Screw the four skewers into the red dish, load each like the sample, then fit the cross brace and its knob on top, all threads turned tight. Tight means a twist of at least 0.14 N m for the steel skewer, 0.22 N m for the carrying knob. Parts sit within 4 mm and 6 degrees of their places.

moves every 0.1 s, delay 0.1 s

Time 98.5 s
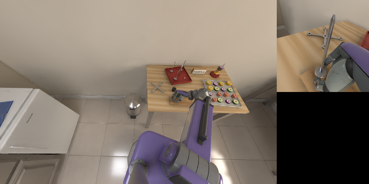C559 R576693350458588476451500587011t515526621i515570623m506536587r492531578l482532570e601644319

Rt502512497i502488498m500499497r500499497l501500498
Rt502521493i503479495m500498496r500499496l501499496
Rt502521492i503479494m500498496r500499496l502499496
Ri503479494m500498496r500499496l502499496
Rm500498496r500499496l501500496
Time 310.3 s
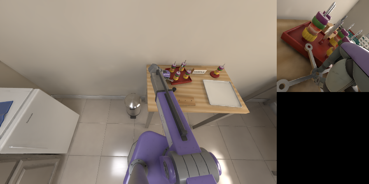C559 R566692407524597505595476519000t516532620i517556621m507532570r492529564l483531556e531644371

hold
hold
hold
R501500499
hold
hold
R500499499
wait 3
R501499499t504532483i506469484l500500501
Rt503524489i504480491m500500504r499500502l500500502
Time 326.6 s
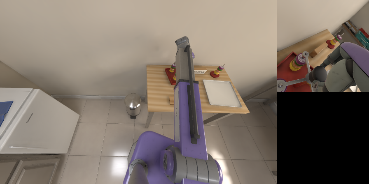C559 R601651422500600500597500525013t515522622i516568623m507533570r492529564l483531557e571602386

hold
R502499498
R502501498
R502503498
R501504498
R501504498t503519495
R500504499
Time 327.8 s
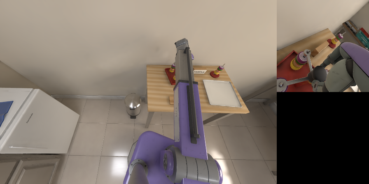C559 R601655422500600500597500525013t516522622i516568623m507533570r492529564l483531557e571606386

R500499499
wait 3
Rt501515496i501486497
R500498499t500505499i500495499
Rt500499500i501500500r500499500
R498497500i501500500r500500499
R487498506t501499500i501500500r500501500
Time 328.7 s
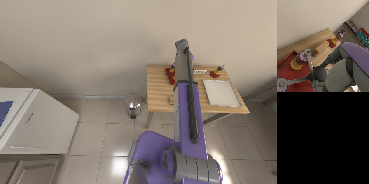C559 R601655422500600500597500525016t516520622i516570623m507533570r493528564l483531557e571606386

R476498508t501499500i500501500r500501500
R483499489t500497500i500499500
R501499468t499494500i500498500m500500505r499500503l500499504
R524500470t499496500i499492500m500501511r499501507l500500504
R536499492t499499500i499487500m500501511r499501505l500500508
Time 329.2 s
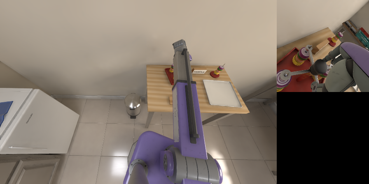C559 R601654416500600500597500525024t516516622i515578623m507533577r492530569l483531560e569606380

R527500524t499502500i500495500m500503510l500500505
R503500540i499500500r500501503l500500506
R475499528m499502504r500501503l500500505
R463500505t512510500i500501500m499501503r500501503
R475500474t505506499r500501503
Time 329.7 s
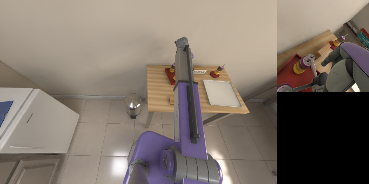C559 R597655426500600500597500525024t515517622i515577623m506536585r492531575l482531567e568606390

R499499458t501501500l500501502
R526499467r500500502l500501502
R537498491t499499500i498486500
R526499524i499495500l500501502
R503500540i499499500
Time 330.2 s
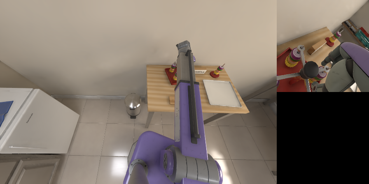C559 R605655419500600500597500525025t512516622i515576623m506536586r492532578l482532570e575606384

R475499529i500501500
R463500505t513509500
R475500474
R498499458t501501500
R526499467t499500500
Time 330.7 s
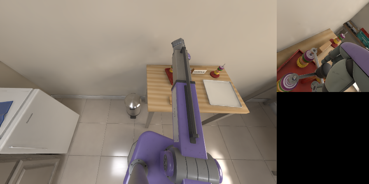C559 R597655417500600500597500525027t516519622i516585623m506536586r492532578l482532570e567606383

R537498492i498486501
R526499524i499495500
R503500540i500499500
R475500529
R463500506t513509500
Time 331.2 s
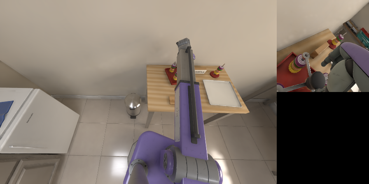C559 R600655427500600500597500525025t513516622i515576623m506536586r492532578l482532570e572606391

R475500474
R499498457t501501500
R526499467
R537498492i497486500
R526499525t499500500i499495500
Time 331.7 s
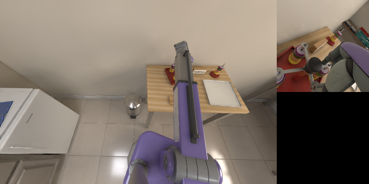C559 R605655418500600500597500525023t516518622i515576623m506536586r492532578l482532570e573606381

R503500540t499500500i499499500
R475499529i500501500
R463500505t512510500
R475500474
R499499457t501501500
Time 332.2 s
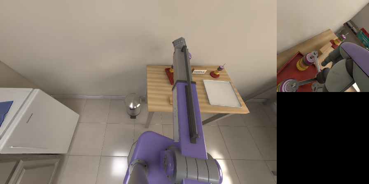C559 R596655421501600500597499525027t516519622i518587623m506536586r492532578l482532570e566606387

R526499467
R537498492i498486501
R526499525i500495500
R503500540i500499500
R475500529
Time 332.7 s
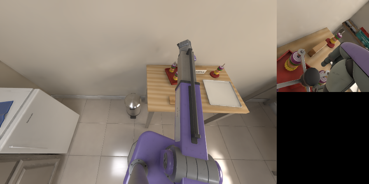C559 R603655426500600500597500525031t508510623i515576623m506536586r492532578l482532570e574606389

R463500505t512510500
R475500474t505506499i500501500
R498498457t501501500
R526499467
R536498491t499499500i497487500
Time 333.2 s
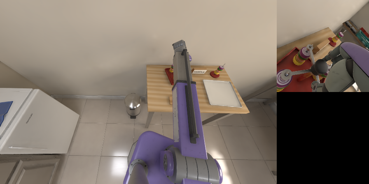C559 R599655416500600500597500525025t516519622i516581623m506536586r492532578l482532570e569606380

R526499524
R503500540i500499500
R475499529
R463500506t512510500i500502500
R475500474
